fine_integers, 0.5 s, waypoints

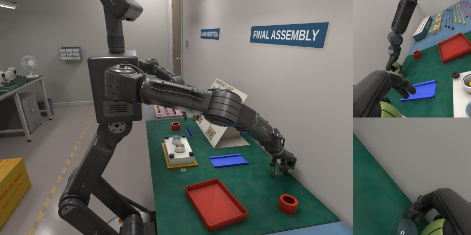R 643 -235 17, 2 0 -100, 96 29 2, 39, tips 15 18 124, 24 72 126, 6 73 125, -10 40 66, -21 39 59. L 344 83 159, 4 -32 -95, -45 84 -30, 68, tips 15 -6 125, 24 -88 125, 6 -89 125, -10 -40 66, -22 -39 59. Base. Camera 93 -901 564, 17 92 -37, 98 -18 -1
64303,-23477,1652,18566,25103,192,3909,1494,1840,12442,2361,7232,12573,612,7267,12542,-986,3998,6613,-2098,3949,5924,34401,8290,15937,7212,-29831,4992,6751,1468,-583,12470,2389,-8798,12541,629,-8871,12497,-994,-3988,6581,-2152,-3897,5925,0,0,0

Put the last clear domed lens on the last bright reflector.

64259,-23455,1778,18557,25097,199,2144,1530,2614,12362,2329,6555,12496,611,6735,12511,-987,4000,6509,-2086,3950,5826,34371,8295,15930,7211,-29831,4993,6811,1476,-559,12468,2385,-8811,12538,625,-8894,12499,-1000,-3993,6532,-2078,-3909,5878,4,7,1
